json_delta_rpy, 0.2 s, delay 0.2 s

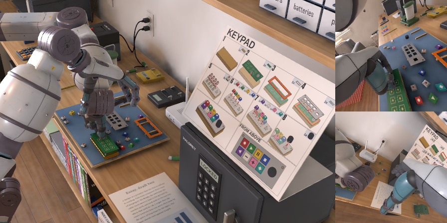R 498 -546 340, 0 0 -100, 100 0 0, 119, tips 21 -14 152, 30 130 154, 6 130 155. L 509 -312 58, 8 2 -100, 25 -97 0, 0, tips 24 -41 134, 27 -67 137, 8 -56 79. Camera 243 -1536 1018, 34 75 -57, 92 -40 1

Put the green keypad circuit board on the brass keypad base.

{"left": {"position": {"x": 0.1, "y": -0.1, "z": -3.6}}}
